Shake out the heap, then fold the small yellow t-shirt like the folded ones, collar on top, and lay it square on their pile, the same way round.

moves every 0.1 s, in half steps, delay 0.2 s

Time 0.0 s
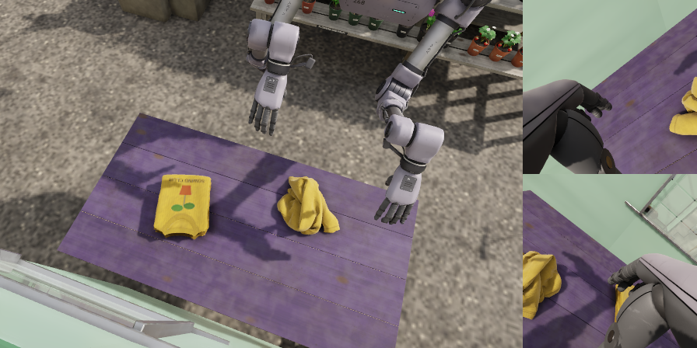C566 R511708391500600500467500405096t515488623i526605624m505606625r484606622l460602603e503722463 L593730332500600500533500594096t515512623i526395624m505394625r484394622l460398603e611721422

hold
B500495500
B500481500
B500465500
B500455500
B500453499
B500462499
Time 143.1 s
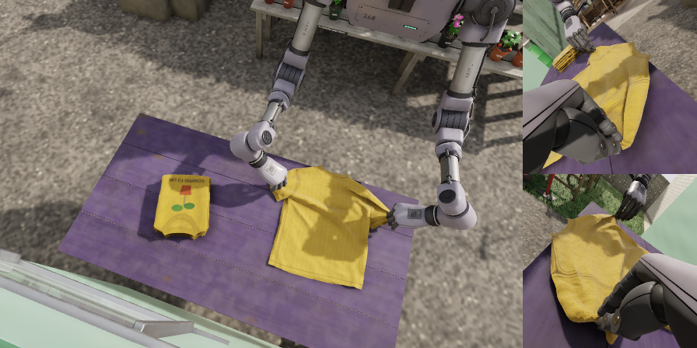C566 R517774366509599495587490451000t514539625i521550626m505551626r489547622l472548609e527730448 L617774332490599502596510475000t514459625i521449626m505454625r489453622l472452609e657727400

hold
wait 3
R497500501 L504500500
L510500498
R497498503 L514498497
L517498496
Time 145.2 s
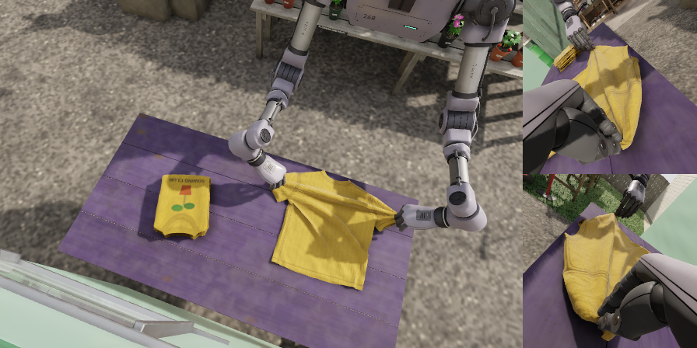C566 R516773367509599495587490451000t514539625i521550626m505551626r489547622l472548609e526730449 L623773331490599502596510475000t514459625i521449626m505454625r489453622l472452609e662726399

R516488518 L501488524
R516496518 L503496525
R517504522 L502504527
R516514524 L504514528
R515520521 L503518525
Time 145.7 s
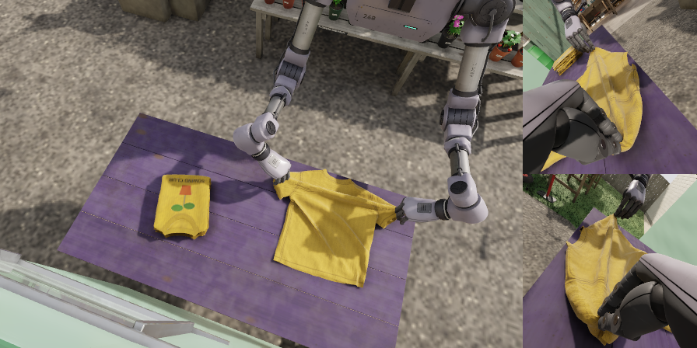C566 R521771371509599495587490451000t514539625i521550626m505551626r489547622l472548609e529733454 L624771337490600502596510475000t514459625i521449626m505454625r489453622l472452609e665729405

R512522518 L501522522
R509522515 L501522518
R504514510 L502514512
L501506503
hold
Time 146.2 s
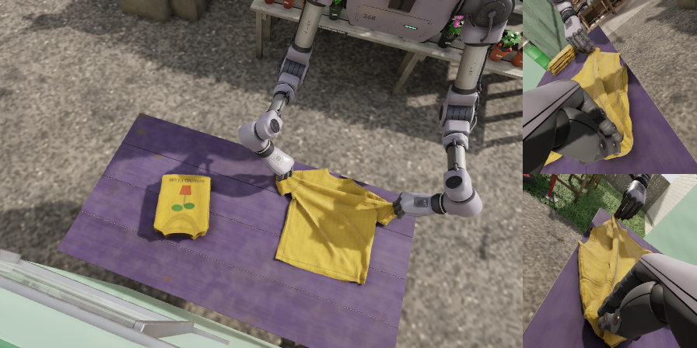C566 R523776376509599495587490451000t514539625i521550626m505551626r489547622l472548609e532734458 L624775342490599502596510475000t514459625i521449626m505454625r489453622l472452609e667731410

hold
hold
hold
R498492499 L501492498
R496486498 L502484496
R494480498 L502480494
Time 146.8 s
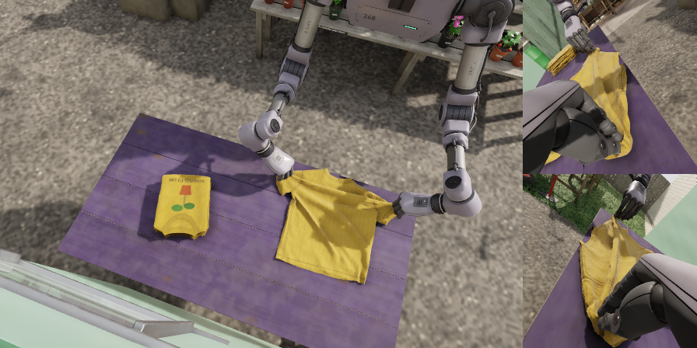C566 R524776376509599495587490451000t514539625i521550626m505551626r489547622l472548609e532735459 L624776342490599502596510475000t514459625i521449626m505454625r489453622l472452609e667731410

R493476497 L504478495
R492472499 L504474495
R492474499 L504472495
R492474499 L504472495
R494476500 L502476494
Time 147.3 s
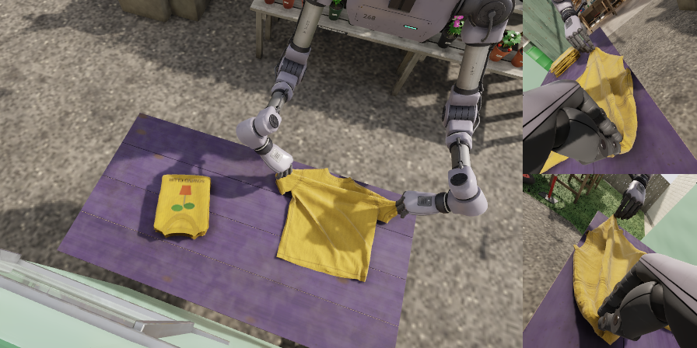C566 R522769376509599495587490451000t514539625i521550626m505551626r489547622l472548609e529734458 L625769341490599502596510475000t514459625i521449626m505454625r489453622l472452609e669730408

R494478500 L502478494
R494482498 L502484496
L503490499
hold
R499500502
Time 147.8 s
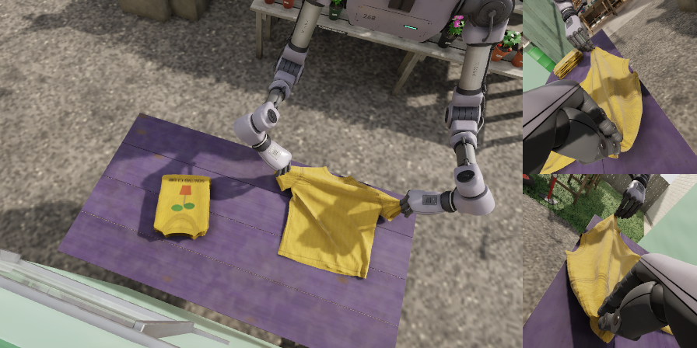C566 R520764375509599495587490451000t514539625i521550626m505551626r489547622l472548609e527733457 L626764340490599502596510475000t514459625i521449626m505454625r489453622l472452609e670729407

L500500500
hold
hold
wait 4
R499506493 L496506494
R497512486 L494512489
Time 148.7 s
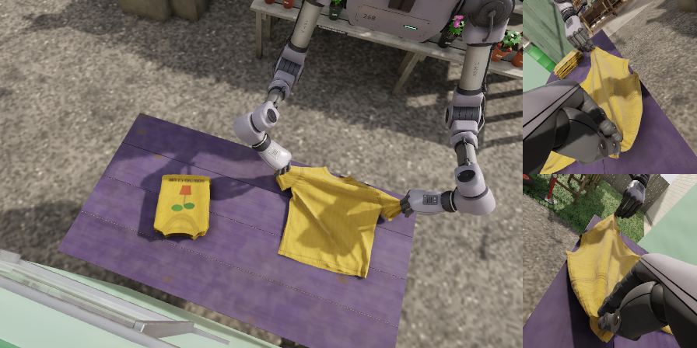C566 R520764375509599495587490451000t514539625i521550626m505551626r489547622l472548609e527733457 L626764340490599502596510475000t514459625i521449626m505454625r489453622l472452609e670729407

R495516481 L490516483
R495520481 L491520481
R495522481 L488524482
R497526481 L488526482
R500528480 L487528486
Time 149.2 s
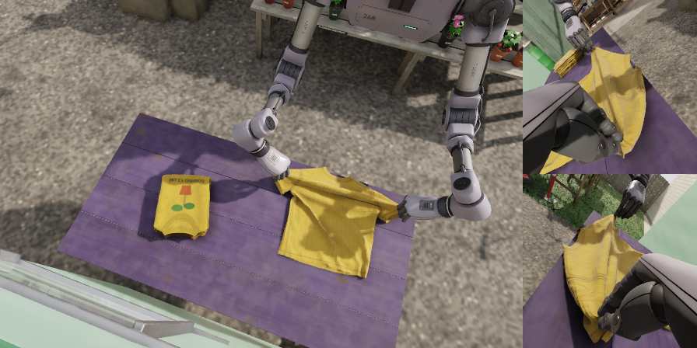C566 R519768371509599495587490451000t514539625i521550626m505551626r489547622l472548609e527732454 L624768336490599503596510475000t514459625i521449626m505454625r489453622l472452609e667728404

R501528483 L488528488
R500528485 L489528489
R501528487 L489528491
R500524489 L490524493
R501520492 L491518496
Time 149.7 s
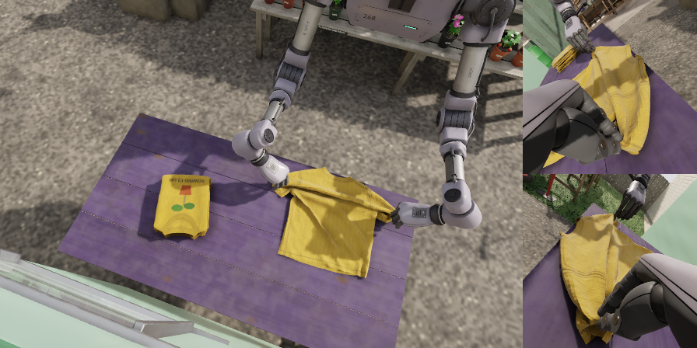C566 R519776367509599496587490451000t514539625i521550626m505551626r489547622l472548609e528730449 L620776332490599503596510475000t514459625i521449626m505454625r489453622l472452609e660727401

R502512496 L496512500
hold
L500500500
hold
Rt504528487m500492496 Lt504473487i499517492
Rt503518492i499492496m500499498r499506501l499506501 Lt503483492i499508496m500499498r499494501l499494501
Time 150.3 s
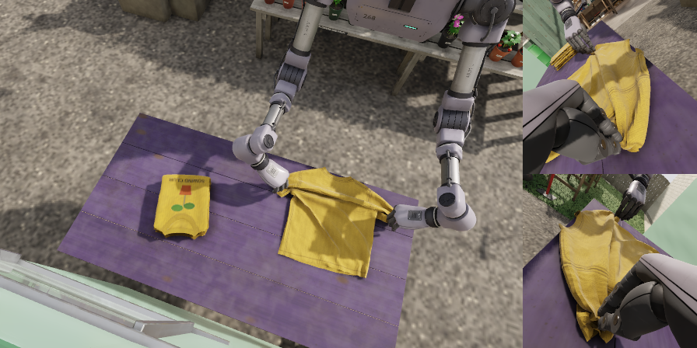C566 R519779366509599495587490451000t514539625i521550626m505551626r489547622l472548609e529730448 L619779332490599502596510475000t514459625i521449626m505454625r489453622l472452609e658727400

Rt502498498i501509500m500512500r499516501l497516501 Lt502504498i501491500m500482502r499486501l497484502
Rt501484500i502519501m500521501r498523500l495525501 Lt501520500i502480499m500480500r498477500l495477500
Rt501479501i502521500m500517500r499516499l496517500 Lt501523501i502481500m500480501r498483500l496481500
Rt500483501m500512500l498507499 Lt500518501i501485500m500488499r499492499l498490499
Ri501506499r499506499l499503499 Lt500506500i501495500m500493500r499495499l499496499
